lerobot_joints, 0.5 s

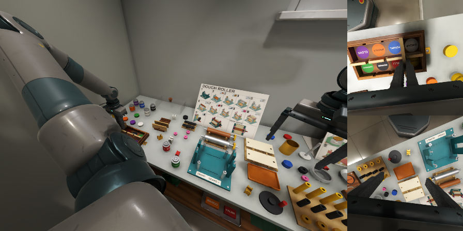R joints 102 12 -84 91 -78 98 -99, 575 32 266, 0 0 -100, 0 100 0, 128. L joints 29 124 -85 107 116 -38 1, 148 743 53, 0 0 -100, -50 87 0, 7. Torso joints 669. Base. Head 55 38. Camera 103 73 607, 45 64 -62, 82 -58 0
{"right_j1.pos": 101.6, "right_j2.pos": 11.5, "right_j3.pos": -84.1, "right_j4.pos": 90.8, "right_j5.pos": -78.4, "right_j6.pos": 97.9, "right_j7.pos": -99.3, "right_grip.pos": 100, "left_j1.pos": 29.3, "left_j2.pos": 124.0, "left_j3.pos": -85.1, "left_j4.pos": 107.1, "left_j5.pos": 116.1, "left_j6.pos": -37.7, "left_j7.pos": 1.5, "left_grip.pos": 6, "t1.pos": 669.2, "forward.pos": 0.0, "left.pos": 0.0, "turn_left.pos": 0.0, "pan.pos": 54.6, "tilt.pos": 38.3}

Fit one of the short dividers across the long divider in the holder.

{"right_j1.pos": 101.6, "right_j2.pos": 11.5, "right_j3.pos": -84.1, "right_j4.pos": 90.8, "right_j5.pos": -78.4, "right_j6.pos": 97.9, "right_j7.pos": -99.3, "right_grip.pos": 100, "left_j1.pos": 29.0, "left_j2.pos": 122.2, "left_j3.pos": -86.2, "left_j4.pos": 106.4, "left_j5.pos": 115.1, "left_j6.pos": -36.0, "left_j7.pos": 2.3, "left_grip.pos": 0, "t1.pos": 669.2, "forward.pos": 0.1, "left.pos": 0.1, "turn_left.pos": 0.0, "pan.pos": 54.6, "tilt.pos": 38.3}
